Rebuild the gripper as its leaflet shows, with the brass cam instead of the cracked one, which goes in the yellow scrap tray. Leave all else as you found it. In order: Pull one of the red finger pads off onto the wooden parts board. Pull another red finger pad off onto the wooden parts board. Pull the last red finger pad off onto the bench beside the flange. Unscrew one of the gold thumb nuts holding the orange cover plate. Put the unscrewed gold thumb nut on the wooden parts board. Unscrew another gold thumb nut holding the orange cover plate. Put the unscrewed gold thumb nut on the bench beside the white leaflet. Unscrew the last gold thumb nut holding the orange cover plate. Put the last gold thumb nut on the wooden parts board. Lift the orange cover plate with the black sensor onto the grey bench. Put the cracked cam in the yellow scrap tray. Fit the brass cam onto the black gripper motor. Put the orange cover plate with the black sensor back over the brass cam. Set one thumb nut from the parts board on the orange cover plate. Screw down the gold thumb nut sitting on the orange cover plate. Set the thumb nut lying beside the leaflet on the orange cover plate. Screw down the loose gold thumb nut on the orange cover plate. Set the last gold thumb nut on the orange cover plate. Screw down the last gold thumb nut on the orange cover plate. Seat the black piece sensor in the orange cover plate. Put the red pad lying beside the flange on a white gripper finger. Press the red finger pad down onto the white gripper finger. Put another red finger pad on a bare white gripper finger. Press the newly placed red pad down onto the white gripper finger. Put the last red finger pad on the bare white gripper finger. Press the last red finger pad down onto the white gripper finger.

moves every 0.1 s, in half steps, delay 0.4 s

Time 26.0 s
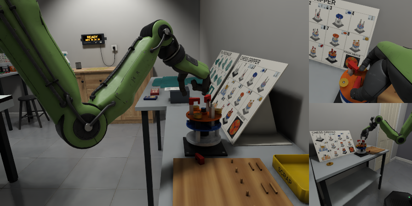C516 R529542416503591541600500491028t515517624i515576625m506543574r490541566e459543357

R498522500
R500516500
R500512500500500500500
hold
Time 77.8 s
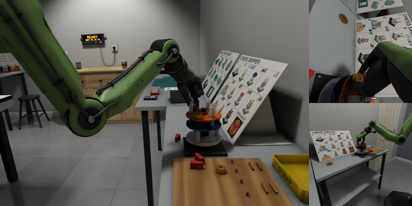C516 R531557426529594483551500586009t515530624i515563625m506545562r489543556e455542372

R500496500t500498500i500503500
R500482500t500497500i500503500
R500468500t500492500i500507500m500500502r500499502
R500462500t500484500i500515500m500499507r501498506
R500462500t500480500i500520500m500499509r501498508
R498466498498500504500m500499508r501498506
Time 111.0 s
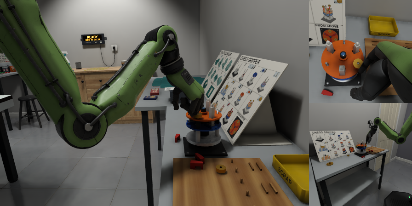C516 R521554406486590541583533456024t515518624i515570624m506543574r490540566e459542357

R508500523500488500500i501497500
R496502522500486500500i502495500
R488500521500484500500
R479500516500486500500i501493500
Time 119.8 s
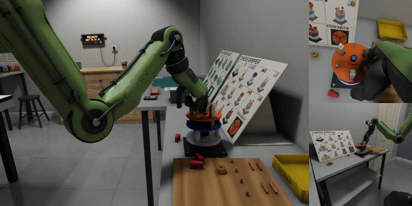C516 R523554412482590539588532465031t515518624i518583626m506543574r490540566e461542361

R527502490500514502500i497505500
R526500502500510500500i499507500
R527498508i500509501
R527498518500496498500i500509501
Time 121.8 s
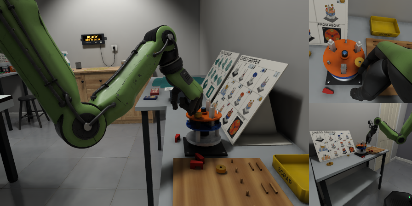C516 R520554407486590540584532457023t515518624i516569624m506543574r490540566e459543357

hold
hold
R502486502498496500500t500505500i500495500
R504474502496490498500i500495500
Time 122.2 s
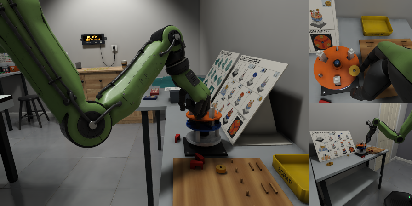C516 R525554405490590542579533449026t515518624i515575625m506543574r490540566e462541356

R506478502494480494500t500505500
R504492504493472491500t500504499i500496499
R504498504491468491500t501514497i501486497m500500498r500501498
R504498504489466491500t500504499i500495499m500500499r500501500
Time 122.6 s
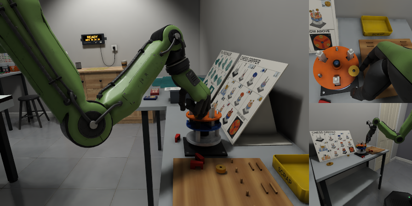C516 R525553404489591541580533449026t515519624i515575625m506543574r490540566e463541356

R504498504489466491500t501512497i501488497m500500498r500500498
R504498504489466491500t499492502i499507502m500500501r500500501
R504500504489468491500
R504500506489468489500
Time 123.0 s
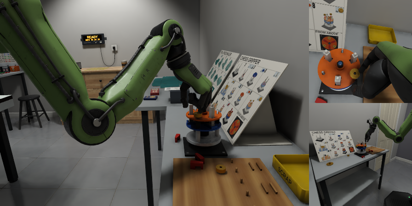C516 R526551405487593534589526463014t515526623i515568624m506543574r490540566e464541356

R504500506489468489500
R504500506489468489500
R504500504487468489500
R502500504487468489500
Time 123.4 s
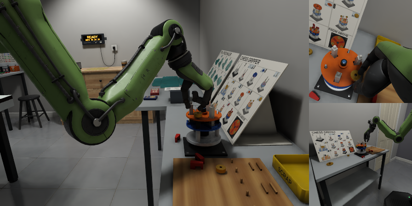C516 R527550405487597522597517484013t515527624i515567625m506543573r490541565e464541356

R504500506487468489500
R504500506487468489500
R504500504487470489500
R500502504487470489500
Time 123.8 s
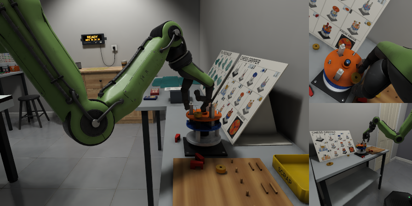C516 R528551406490599511599509507018t514523625i515570625m506543574r490541566e463541356

R502506504489474489500
R502510504491478491500
R502514502494488496500
R500518502
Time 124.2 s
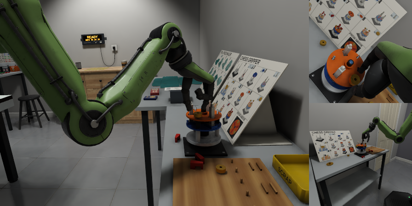C516 R529551406497600499596503529018t514523625i515570625m506543574r490541566e462541357

R500520500500498500500
R500516500
hold
hold
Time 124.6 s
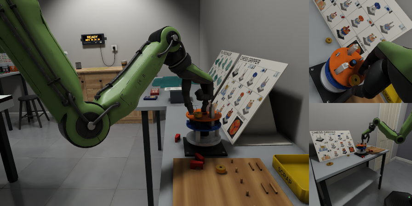C516 R530553407504600492590500543018t514523625i515570625m506543574r490541566e460542357

hold
Rt501507500i500495500
hold
Ri500495500
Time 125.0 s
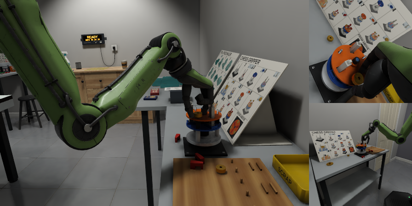C516 R530556407504600492590500544018t514523625i515570625m506543574r490541566e459543356

Rt500505500i500497500
Rt500504499i500495499
Rt500508498i501491498m500500498r500500498
Rt501511496i502488496m500500497r500500497
Rm500500497
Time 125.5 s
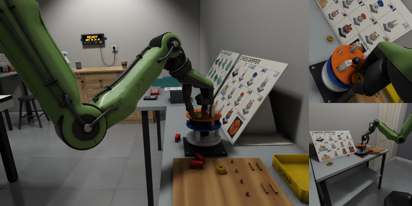C516 R530556407504600492590500544011t515529625i515566626m506543574r490541566e459543356

Rt502513497i502487497m500500497r500500497
Rm500500497r500500497
R498496500m500500497
R498492500m500500497r500500497
R500488500500502500500
R500484500t501511497m500500497r500501497
R500478500
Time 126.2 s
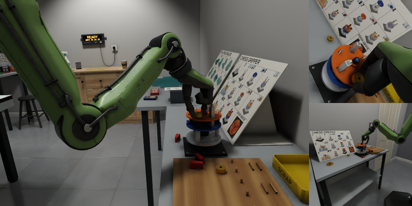C516 R530556407504600492590500544009t515530625i516565626m506543569r490541561e459543356

R498474500
R498484500t500505499m500501498r500501499
Rt500503499i500498499
Rt499497502i499503502m500500510r500498509
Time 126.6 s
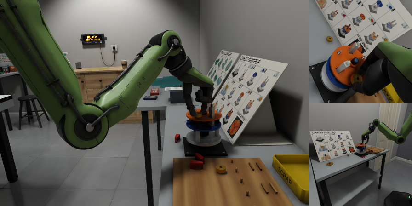C516 R530554407504600492590500544004t515533624i516562625m506543566r490541558e460542356

Rt499498502
Ri499502502
Rt500502501i500498501
Ri500498501
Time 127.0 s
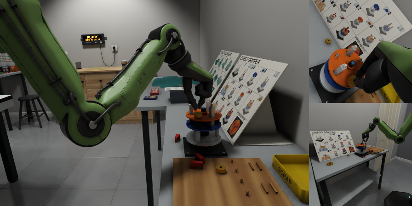C516 R530551407504600492590500543000t516540622i517554623m507544565r490542558e461542357

Rt500489500i499510500
Rt500484500i499515500
hold
hold
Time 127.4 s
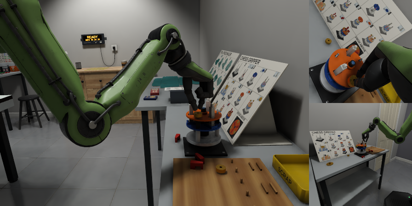C516 R530551407504600492590500543000t515539624i516555626m506544574r490540566e461542357

hold
hold
hold
hold
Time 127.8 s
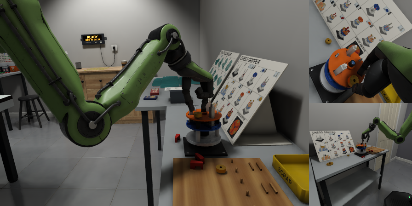C516 R530551407504600492590500543017t515524625i515569626m507544574r490540566e461542357

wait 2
R500494500
R500488500
hold
R500502502498496500500
R500508502498494498500
hold
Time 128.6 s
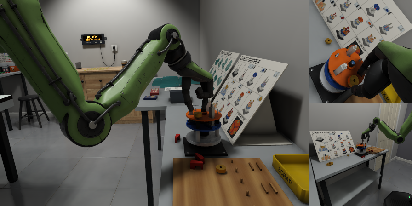C516 R530550407504600492590500543018t515524624i515570626m507544574r490540566e461542357

hold
R500502500
R500510500500500502500
R500518500
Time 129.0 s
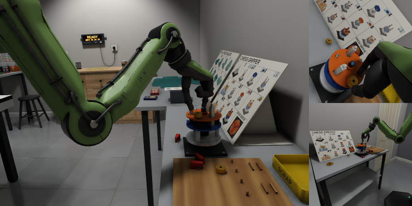C516 R530550407505599491589500546018t515524624i515570626m507544574r490540566e461542357

R500520500500498500500
R500520500
R500516500
R500510500
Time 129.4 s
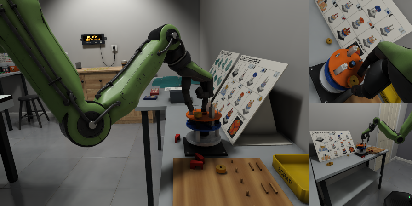C516 R530551407505599491589500546018t515524624i515570626m507544574r490540566e461542357

hold
R500502500
hold
hold
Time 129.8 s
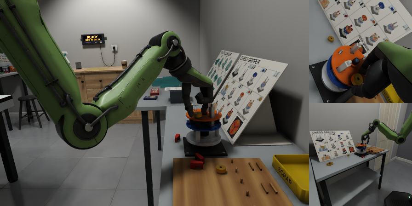C516 R530555407505599491589500546018t515524624i515570626m507544574r490540566e459543356

R498480502500502502500t500497500i500503500
R498464504502506504500t500494500i500506500
R502470506508516507500
R502488504511526511500
R502498502513530513500
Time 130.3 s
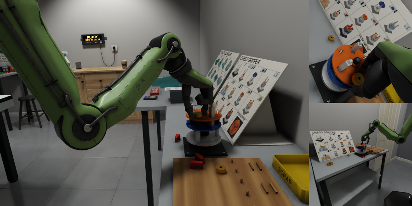C516 R530556407505599491589500546018t515524624i515570626m507544574r490540566e459543356

R500500502515532513500
R500500502515532511500
R500500502513530511500
R502500502513530513500
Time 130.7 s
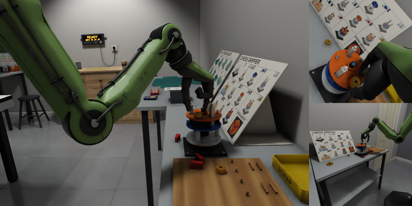C516 R530551408499600496593502537026t515518624i515576626m506544574r490540566e462541359

R502498502513532513500
R500500502513532513500
R498502502513532511500
R498502504513532511500
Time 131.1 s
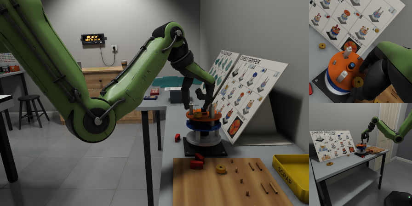C516 R529551409490599509599509512027t515518624i515576626m506544574r490540566e464540360

R500500504511532511500
R500500502511532511500
R500502502511532511500
R500502502511532511500i500501499
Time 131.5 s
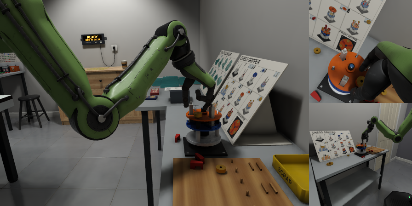C516 R529551410485597520598517493027t515518624i515576626m506544574r490540566e465540360

R500504502509532511500
R498514502507522509500
R498524502504512504500i499502500
R500518502
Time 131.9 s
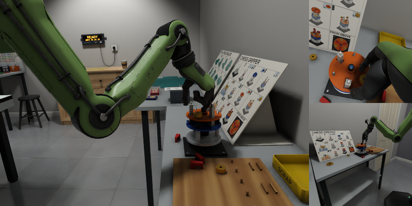C516 R529551411484593532592526472027t515518624i515576626m506544574r490540566e466539362

R500508500
hold
hold
hold
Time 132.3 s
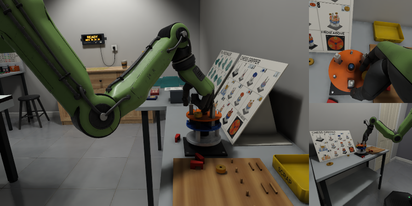C516 R529553412484590540585533458027t515518624i515576625m506544574r490540566e465539362

R488498505500494500500
R475498510500488500500i501500501
R467500506500488500500
R466502495i500498500
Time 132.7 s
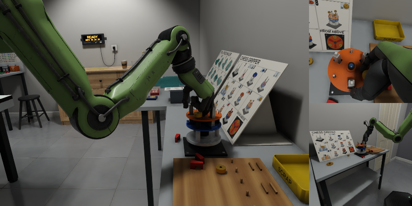C516 R529555412484590540584533458027t515518624i514577625m506544574r490540566e465540362

R471502486500500500500i499496499
R474502476500506502500i498494499
R483504467498512502500i497493499
R491504461498518504500i496496499
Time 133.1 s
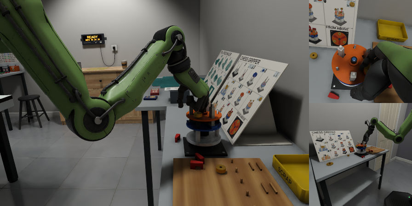C516 R524554413482590539587533464029t515518624i517580626m506544574r490540566e462541362

R509504467500520502500i497505500
R524506480500518502500i496507501
R529504494500514502500i497507501
R528500504i498506501
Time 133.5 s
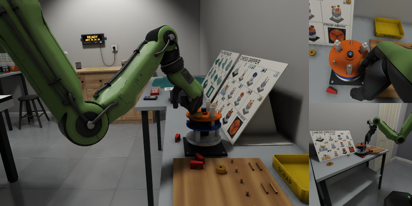C516 R520554410484590540586532461023t515517624i517568624m506544574r490540566e459542359

R525498512500500500500i499506501
R522500522500494500500
R514502527500488500500i500501500
R502502528500486500500i501498499
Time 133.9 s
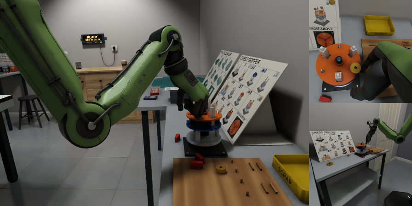C516 R524554405488590541581533451026t515518625i514574625m507544574r490540566e461542356

R488500523500484500500
R479502516500486500500i501496500
R473500508500488500500i501494500
R468500500500492500500i501492500
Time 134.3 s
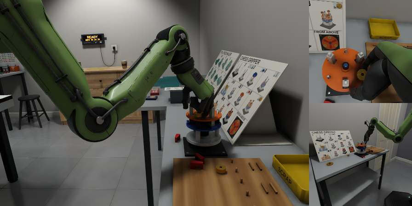C516 R528554409486590540583533455029t515518624i513581626m507544574r490540566e464540360

R469502490500498502500i500490499
R471502480500506502500i499488499
R482502471500512502500i498491499
R493502463498518502500
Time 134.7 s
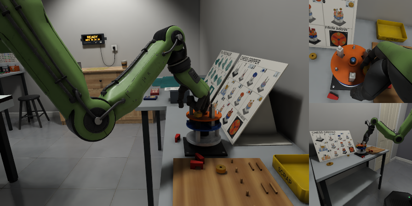C516 R525554412483590539587532464031t515517624i516584626m506544574r490540566e462541362

R510504469500520502500i497503500
R523504482500518502500i498506501
R526502496500512500500i499506501
R526498504500508500500i500507501
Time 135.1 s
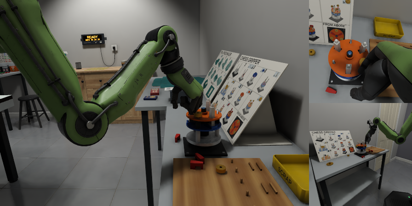C516 R520554409484590540586532461023t515517624i516567624m506544574r490540566e459542359

R527498512500500500500i500508501
R524500522500494500500i501505501
R512504527500488500500
R500500526500486498500i501499500
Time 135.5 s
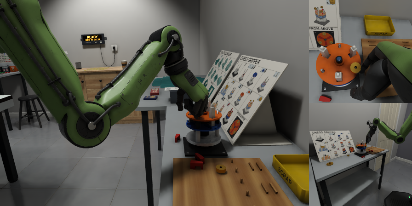C516 R525554405488590541580533451026t515518625i514573625m507544574r490540566e462541357

R486500521500484500500
R479500516500486500500i500497500
R473500508500488500500
R470500498i499495499
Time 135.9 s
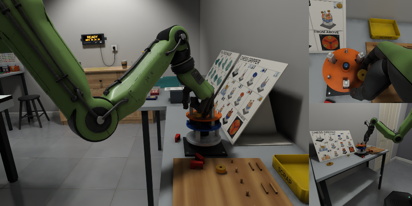C516 R528554410485590540584533457029t515518624i515580626m506544574r490540566e464540361

R471500486i499496499
R476500478500506500500i498496499
R486504471500512502500
R500504470500516502500
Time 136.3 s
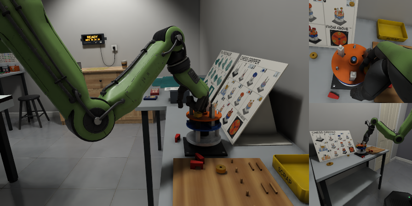C516 R524554413482590539587533464029t515517624i516579626m506544574r490540566e462541362

R512504477500518502500i498505501
R521504484500518502500i499506501
R525500494500512500500i499505501
R526498502500506500500i500504500
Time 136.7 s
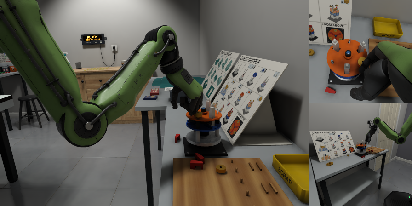C516 R520554409484590540586532460024t515517624i515571625m506544574r490540566e459542359

R525500512500500500500
R523500520500496500500i501500500
R516500527500490500500i501498500
R510500529500486500500i502497500
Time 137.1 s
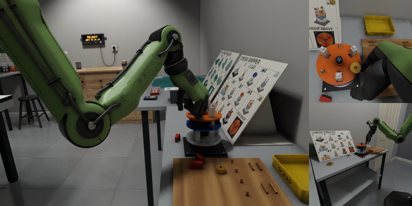C516 R524554406488590541581533451028t515518625i513578626m507544574r490540566e461542356

R505500518
hold
Ri500499500
hold
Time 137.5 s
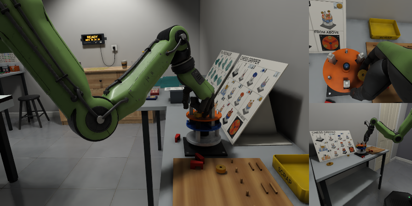C516 R529554410486590541583533455028t515517624i514578625m506544574r490540566e464540360

R500496502t500504500i500496500
R498478500t500505500i500495500
R500460500t500505500
R500464498496490496500
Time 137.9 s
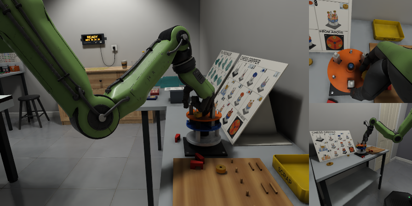C516 R529554411485590540584533457027t515517624i515576625m506544574r490540566e465540362

R500480498492478493500t500507499i500493499m500500498r500501498
R502492498491472491500t500502500i500498500m499500500r500501500
R502498498489470491500t500506499i500494499m500500499r500500499
R500500498489468489500t500497500i500502500m500500501r500500501
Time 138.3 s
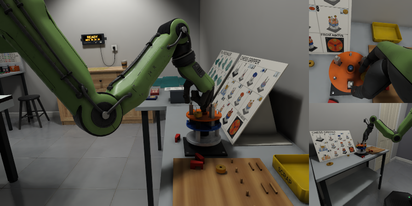C516 R529549411485591539586532459020t515522625i515572625m506544574r490540566e467538363

R500500498489468489500
R500500498489468489500r500500501
R500500498489468489500
R500500498489468489500
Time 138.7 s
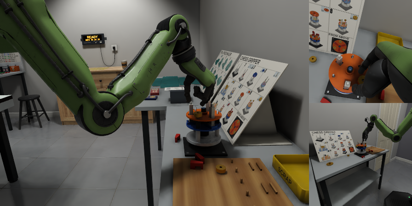C516 R529548410484594530593525474013t515527624i515567625m506544573r490541565e468538362

R500500498487468489500
R498500498487468489500
R498502498487468489500
R498502498487470487500
